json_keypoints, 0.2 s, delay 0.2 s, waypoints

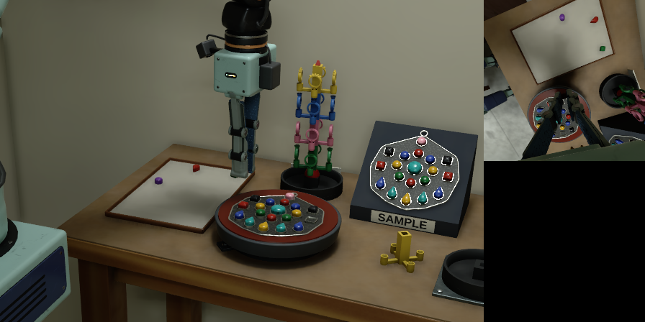R 538 -152 96, -1 0 -100, 99 -13 -1, 12. Base. Camera -564 -524 575, 88 30 -38, 33 -94 2
{"arm": {"points": [539.0, -152.4, 215.9, 522.2, -150.0, 96.0, 554.3, -154.1, 95.8]}, "base": [0.0, 0.0, 0.000]}

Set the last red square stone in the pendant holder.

{"arm": {"points": [498.3, -246.1, 220.6, 482.4, -244.5, 100.8, 511.3, -246.8, 100.4]}, "base": [-0.1, 0.1, 0.000]}
